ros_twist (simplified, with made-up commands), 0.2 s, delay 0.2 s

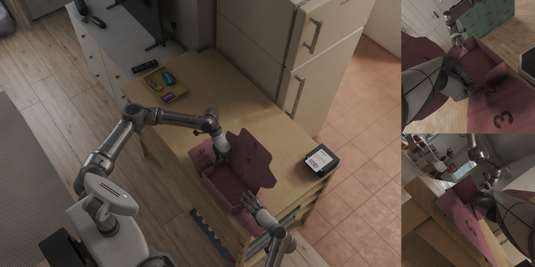R 633 -158 809, 28 57 -77, -11 82 56, 40, tips 30 105 101, 29 156 103, 5 165 110, -21 161 98. L 661 132 887, -5 0 -100, 3 100 0, 0, tips 17 -42 134, 25 -56 135, 7 -59 135, -11 -44 68. Base. Camera 28 -564 2549, 33 44 -84, 78 -63 -2

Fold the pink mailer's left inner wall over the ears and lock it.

right_twist: {linear: {x: 0.002, y: -0.001, z: -0.001}, angular: {x: 0.00, y: 0.00, z: 0.00}}
right_gripper: {position: 0.036}
right_thumb: {thumb_x: 0.000, thumb_y: 0.000, thumb_z: 0.000}
right_index: {index_x: 0.001, index_y: -0.008, index_z: 0.001}
right_middle: {middle_x: 0.000, middle_y: 0.000, middle_z: 0.000}
right_ring: {ring_x: 0.004, ring_y: -0.012, ring_z: 0.015}
left_twist: {linear: {x: -0.004, y: -0.004, z: -0.004}, angular: {x: 0.00, y: -0.13, z: -0.01}}
left_gripper: {position: 0.000}
left_thumb: {thumb_x: 0.000, thumb_y: 0.000, thumb_z: 0.000}
left_index: {index_x: 0.000, index_y: 0.000, index_z: 0.000}
left_middle: {middle_x: 0.000, middle_y: 0.000, middle_z: 0.000}
left_ring: {ring_x: 0.000, ring_y: -0.005, ring_z: -0.014}
cmd_vel: {linear: {x: 0.000, y: 0.000}, angular: {z: 0.00}}
